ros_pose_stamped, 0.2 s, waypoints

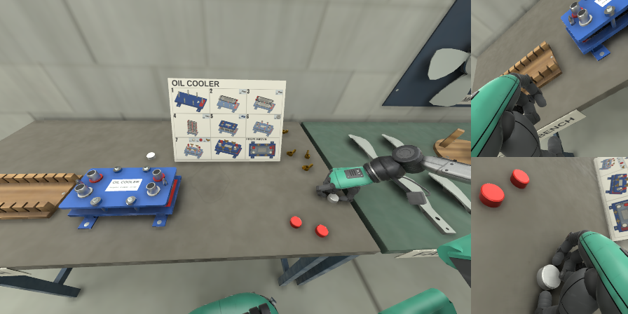R 332 -421 846, 0 0 -100, 46 89 0, 24, tips 16 20 107, 17 74 107, 7 43 74, -10 40 66, -21 39 60. L 299 466 979, 1 -1 -100, -99 17 -1, 28, tips 16 -17 107, 16 -76 107, 7 -44 74, -10 -40 66, -22 -39 60. Base. Head -15 36. Camera 140 -23 1297, 70 -21 -68, -26 -97 3
right_pose: {position: {x: 0.3323, y: -0.4206, z: 0.8458}, orientation: {x: 0.238, y: 0.971, z: 0.001, w: 0.002}}
right_gripper: {position: 0.0237}
right_thumb: {thumb_x: 0.0163, thumb_y: 0.0199, thumb_z: 0.1065}
right_index: {index_x: 0.0166, index_y: 0.0738, index_z: 0.1072}
right_middle: {middle_x: 0.0065, middle_y: 0.0434, middle_z: 0.0737}
right_ring: {ring_x: -0.0096, ring_y: 0.0405, ring_z: 0.0656}
right_little: {little_x: -0.0215, little_y: 0.0392, little_z: 0.0598}
left_pose: {position: {x: 0.2994, y: 0.4664, z: 0.9785}, orientation: {x: 0.646, y: -0.764, z: 0.005, w: 0.000}}
left_gripper: {position: 0.0278}
left_thumb: {thumb_x: 0.0161, thumb_y: -0.0174, thumb_z: 0.1067}
left_index: {index_x: 0.0162, index_y: -0.0763, index_z: 0.1073}
left_middle: {middle_x: 0.0065, middle_y: -0.0440, middle_z: 0.0743}
left_ring: {ring_x: -0.0096, ring_y: -0.0401, ring_z: 0.0664}
left_little: {little_x: -0.0216, little_y: -0.0392, little_z: 0.0600}
base: {forward: 0.0000, left: 0.0000, turn_left: 0.000}
head: {pan: -0.263, tilt: 0.629}

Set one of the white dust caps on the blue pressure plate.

right_pose: {position: {x: 0.3315, y: -0.4205, z: 0.8445}, orientation: {x: 0.238, y: 0.971, z: 0.000, w: 0.001}}
right_gripper: {position: 0.0189}
right_thumb: {thumb_x: 0.0164, thumb_y: 0.0227, thumb_z: 0.1066}
right_index: {index_x: 0.0166, index_y: 0.0688, index_z: 0.1082}
right_middle: {middle_x: 0.0065, middle_y: 0.0434, middle_z: 0.0738}
right_ring: {ring_x: -0.0096, ring_y: 0.0405, ring_z: 0.0657}
right_little: {little_x: -0.0209, little_y: 0.0386, little_z: 0.0600}
left_pose: {position: {x: 0.2994, y: 0.4665, z: 0.9784}, orientation: {x: 0.646, y: -0.764, z: 0.005, w: 0.000}}
left_gripper: {position: 0.0279}
left_thumb: {thumb_x: 0.0160, thumb_y: -0.0180, thumb_z: 0.1066}
left_index: {index_x: 0.0157, index_y: -0.0758, index_z: 0.1072}
left_middle: {middle_x: 0.0065, middle_y: -0.0441, middle_z: 0.0743}
left_ring: {ring_x: -0.0097, ring_y: -0.0409, ring_z: 0.0659}
left_little: {little_x: -0.0215, little_y: -0.0393, little_z: 0.0600}
base: {forward: 0.0000, left: 0.0001, turn_left: 0.000}
